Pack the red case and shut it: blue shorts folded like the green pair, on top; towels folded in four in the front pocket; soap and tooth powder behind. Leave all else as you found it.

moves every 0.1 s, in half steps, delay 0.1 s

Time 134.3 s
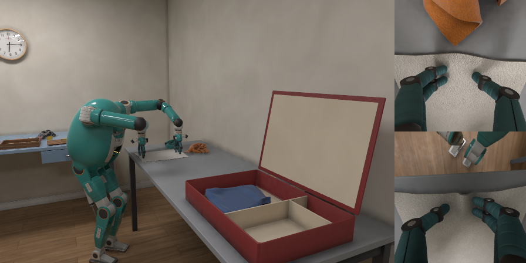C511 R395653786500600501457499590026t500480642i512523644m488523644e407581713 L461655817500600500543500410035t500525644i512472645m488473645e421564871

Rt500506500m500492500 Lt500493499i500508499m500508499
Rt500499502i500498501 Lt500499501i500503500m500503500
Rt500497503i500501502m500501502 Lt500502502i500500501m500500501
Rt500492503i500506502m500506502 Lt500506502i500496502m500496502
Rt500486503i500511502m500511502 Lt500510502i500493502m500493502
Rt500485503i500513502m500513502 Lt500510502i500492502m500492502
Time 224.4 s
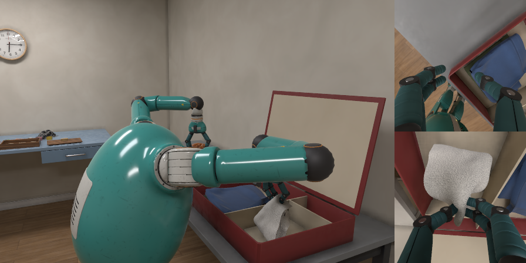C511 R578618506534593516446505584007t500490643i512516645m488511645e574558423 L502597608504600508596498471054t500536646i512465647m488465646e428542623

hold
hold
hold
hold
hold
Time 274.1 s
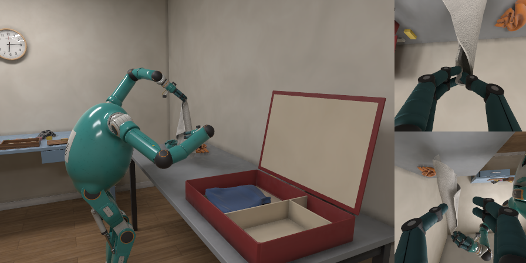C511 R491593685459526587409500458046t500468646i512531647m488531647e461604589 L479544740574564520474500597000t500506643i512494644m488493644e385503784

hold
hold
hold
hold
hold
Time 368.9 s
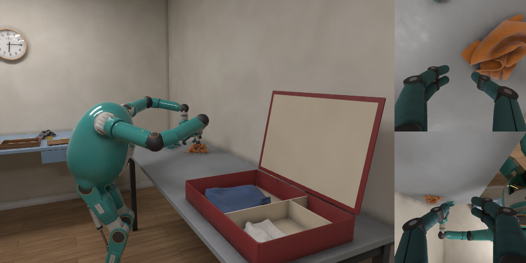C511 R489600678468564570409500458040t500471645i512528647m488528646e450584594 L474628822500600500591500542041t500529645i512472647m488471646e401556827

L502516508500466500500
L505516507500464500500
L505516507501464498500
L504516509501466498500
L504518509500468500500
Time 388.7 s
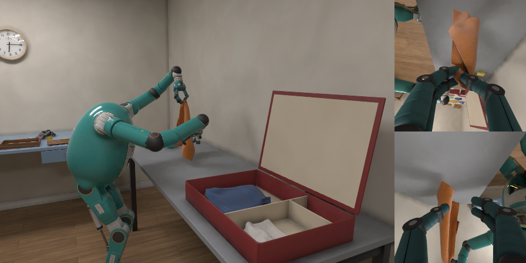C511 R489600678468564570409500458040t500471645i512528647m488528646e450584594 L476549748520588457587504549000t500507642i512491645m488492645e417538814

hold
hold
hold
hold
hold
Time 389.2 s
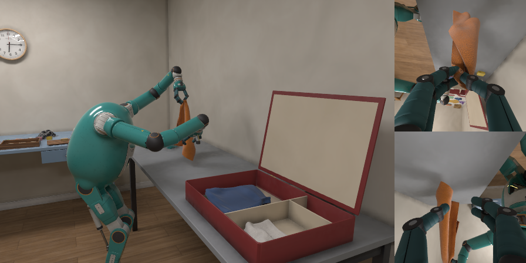C511 R489600678468564570409500458040t500471645i512528647m488528646e450584594 L476549748520588457587504549000t500507642i512491645m488492645e417538814

hold
hold
hold
hold
hold
hold
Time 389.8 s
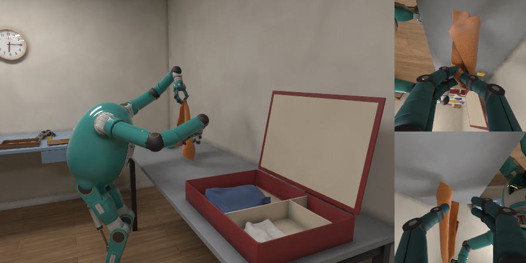C511 R489600678468564570409500458040t500471645i512528647m488528646e450584594 L476549748520588457587504549000t500507642i512491645m488492645e417538814

hold
hold
hold
hold
hold
hold
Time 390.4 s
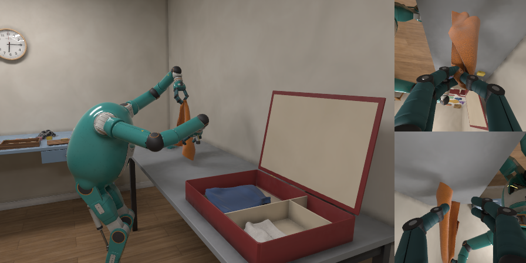C511 R489600678468564570409500458040t500471645i512528647m488528646e450584594 L476549748520588457587504549000t500507642i512491645m488492645e417538814

hold
hold
R482494527506510501500i500499500m500499500e493502489
R466488552511518501500m500500501
R456484560512522502500t500504499i500497499m500497499
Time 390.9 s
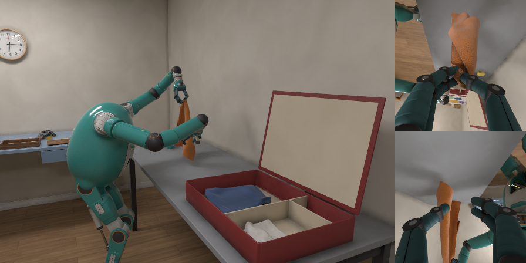C511 R486599682471562573407501462040t500471645i512528647m488528646e449585592 L476549748520588457587504549000t500507642i512491645m488492645e417538814

R458484561514524503500t500500501i500499500m500499500
R458486561514524503500t500503499i500497499m500497499
R458486561514524503500t500499500i500500501m500500501e490510490
R458484561514522503500t500500501e495504493
R458486561514522503500t500499500
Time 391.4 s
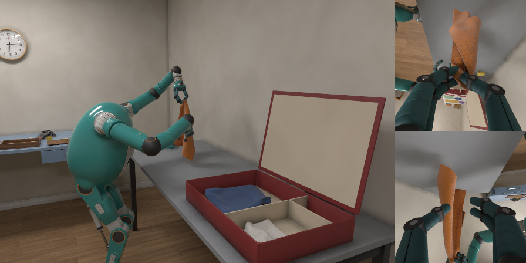C511 R476595699486552585401501483036t500473645i512526647m488526647e446588589 L476549748520588457587504549000t500507642i512491645m488492645e417538814

R458486561514524503500m500499500
R459484560514522503500t500501500i500498500
R469490554512516502500i500499499
R480496551510510499500t500502501i500499500m500499500
R487498548509508501500t500503499i500497499m500496499
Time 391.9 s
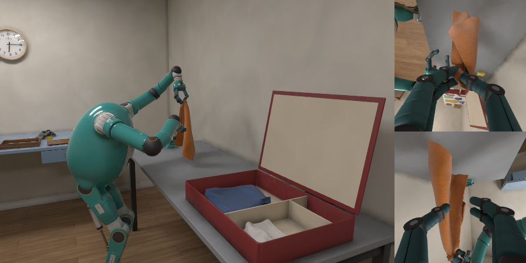C511 R466592715501541591400500501035t500473645i512525647m488526647e448589593 L475549748520588457587504549000t500507642i512491645m488492645e417538814

R487498548509508501500t500501500i500499500m500499500
R488500546507508500500t500501500m500499500
R487500543507508500500
R491500527
R497500510
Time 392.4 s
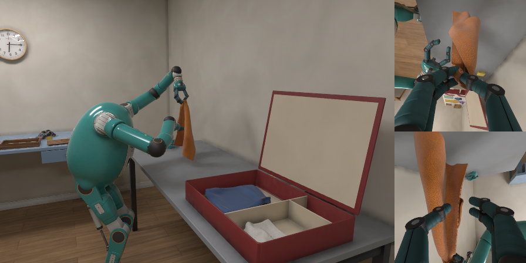C511 R463591728508534594400500508032t500475645i512524647m488524647e451594602 L476549748520588458587504549000t500507642i512491645m488492645e417538814

hold
hold
hold
hold
hold
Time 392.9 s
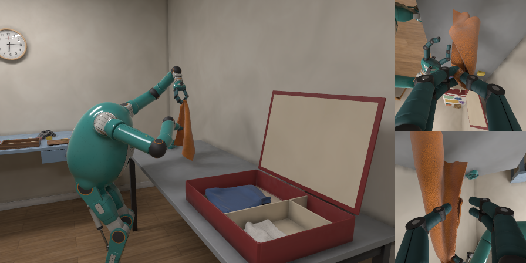C511 R463591728508534594400500508032t500475645i512524647m488524647e451594602 L476549748520588457587504549000t500507642i512491645m488492645e417538814

hold
hold
hold
hold
hold
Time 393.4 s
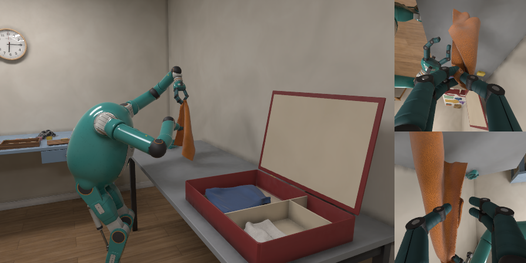C511 R463591728508534594400500508032t500475645i512524647m488524647e451594602 L476549748520588457587504549000t500507642i512491645m488492645e417538814

hold
R499502497t500499500i500501500m500501500
R498508487500502500500
R497516477498504499500t500498500
R496520470497506501500t500499500i500501500m500501500
R495520472497506501500t500499500i500501500m500501500 L500498500500498500500
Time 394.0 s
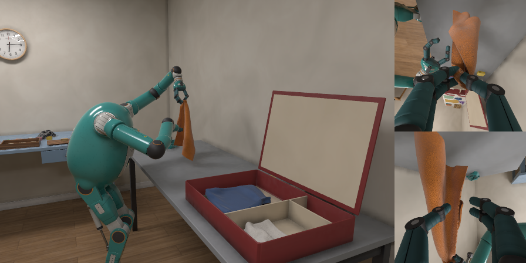C511 R462594724510535593401500511034t500474646i512525647m488525647e449595598 L476549748520588457587504549000t500507642i512491645m488492645e417538814

R496522470497506501500t500499500i500501500m500501500 L500500500500490500500
R495522472497506501500t500498500i500502500m500502500 L501500498500480500500
R495522472497506501500 L501500498500476500500
R497520473498506499500i500501500 L501500498500476500500
R497520482498506499500 L503500499500474500500
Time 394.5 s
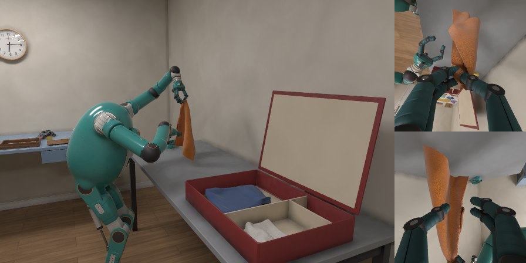C511 R462600716516537591401500517038t500472646i512527647m488527647e443598590 L476549747527588461578504563000t500507642i512492645m488492645e416537815

R497518494497504501500 L503500499500474500500
R497516498497504501500 L503500499500474500500m500517492
R497518498497504501500 L501500498500476500500
R497518498497504501500 L501500498500476500500t500480489
R498516499497504501500 L501500498500474500500
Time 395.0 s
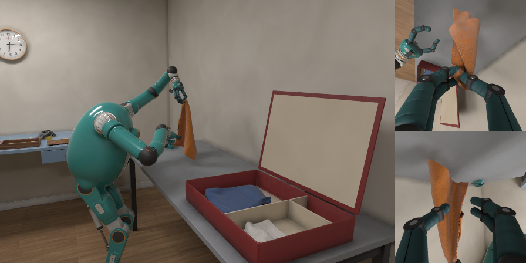C511 R461605715519539590402500521038t500472646i512527647m488527647e441601590 L477549747535588469561504579000t500507643i512492645m488492645e415535815

R498516499497506501500 L501500498500474500500
R497518498497506501500 L502500497500476500500
R497518498497504501500 L502500497500476500500
R497516498497504501500 L503498499500474500500
R497516498497504501500 L503500499500474500500
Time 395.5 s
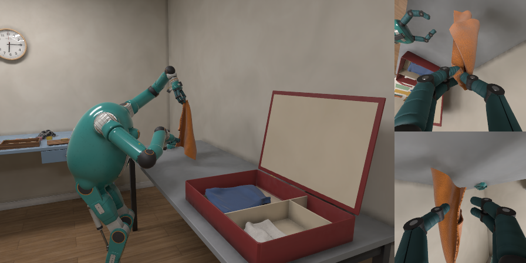C511 R460609714523542588403500525038t500472646i512527647m488527647e440605591 L477549747542588478540504592000t500507643i512492645m488492645e416533813

R499516497497504501500 L501500498500474500500
R499518497497506501500 L501500498500474500500
R497518498497506501500 L502500497500476500500
R497518498497504501500 L502500497500476500500m500518491
R498516499497504501500 L501498498500474500500
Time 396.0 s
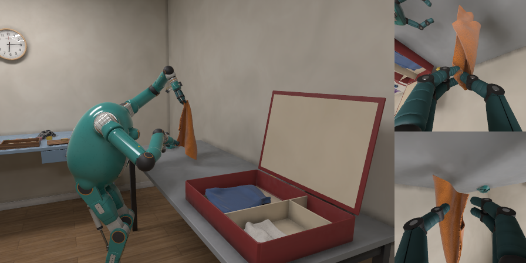C511 R460614714526544586404500530038t500472646i512527647m488527647e438609591 L478549746546588488518504598000t500507643i512493645m488492645e418531811

R497516498497504501500 L503500499500474500500
R497516498497504501500 L504500498500476500500
R498518496497506501500 L502500497500476500500
R498516499497506501500 L502500497500476500500e506484485
R498510499497502501500 L501500498502484501500
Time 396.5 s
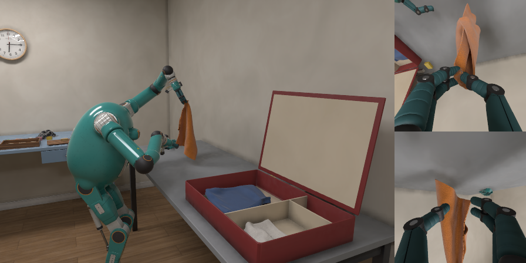C511 R459619713530546583406500534038t500472646i512527647m488527647e436612592 L479549746547588499495504600000t500507643i512493644m488492645e420528807

hold
hold
hold
hold
hold
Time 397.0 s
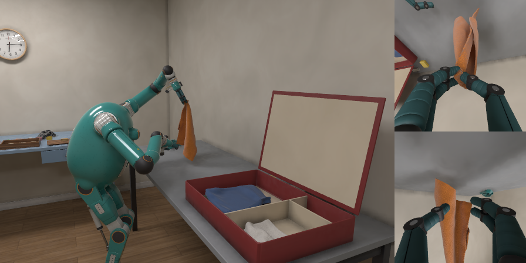C511 R459619713530547583406500534038t500472646i512527647m488527647e436612592 L479549746547588501492503600000t500507643i512493644m488492645e420528807

hold
hold
hold
hold
hold
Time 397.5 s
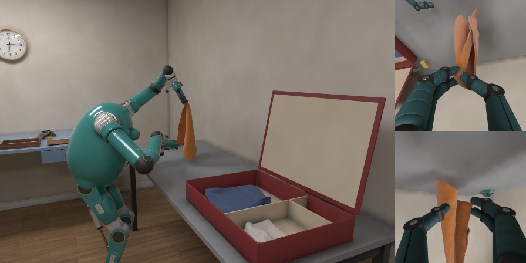C511 R459619713530547583406500534038t500472646i512527647m488527647e436612592 L479549746547588501492503600000t500507643i512493644m488492645e420528807

hold
hold
hold
hold
hold
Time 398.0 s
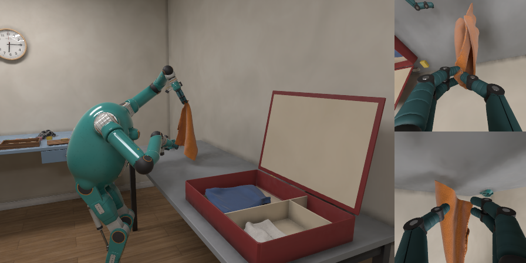C511 R459619713530547583406500534038t500472646i512527647m488527647e436612592 L479549746547588501492503600000t500507643i512493644m488492645e420528807

hold
hold
hold
hold
hold
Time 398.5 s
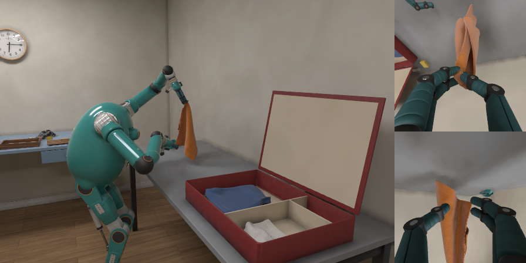C511 R459619713530547583406500534038t500472646i512527647m488527647e436612592 L479549746547588501492503600000t500507643i512493644m488492645e420528807

hold
hold
hold
hold
hold
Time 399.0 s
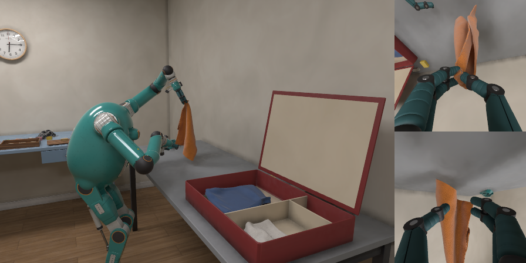C511 R459619713530547583406500534038t500472646i512527647m488527647e436612592 L479549746547588501492503600000t500507643i512493644m488492645e420528807

hold
hold
hold
hold
hold
